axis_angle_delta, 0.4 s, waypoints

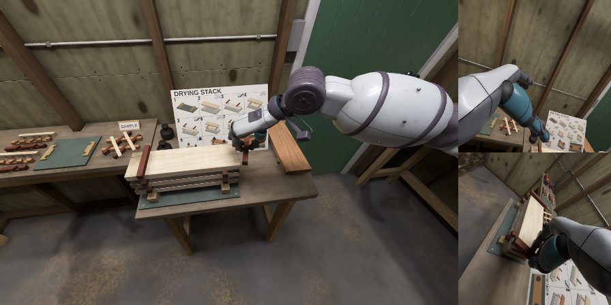R 590 -111 1062, 27 -5 -96, 18 98 0, 13, tips 21 41 153, 30 75 155, 6 74 155. L 491 441 1440, 44 -73 -52, -90 -36 -26, 119, tips 21 14 152, 30 -130 154, 6 -130 154. Base. Camera 183 -9 1467, 68 -7 -72, -11 -99 0

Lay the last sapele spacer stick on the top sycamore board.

right position: 1.3 6.0 0.0; rotation: 0.02 0.02 1.00 14.1; gripper: 0.0; thumb: 0.1 1.3 -0.4; index: 0.0 -0.9 -0.3; middle: 0.0 -0.4 -0.2
left position: 0.0 0.0 0.0; rotation: -0.94 -0.26 -0.23 0.1; index: 0.0 0.0 0.0; middle: 0.0 0.0 0.0
base: 0.0 0.0 0.0
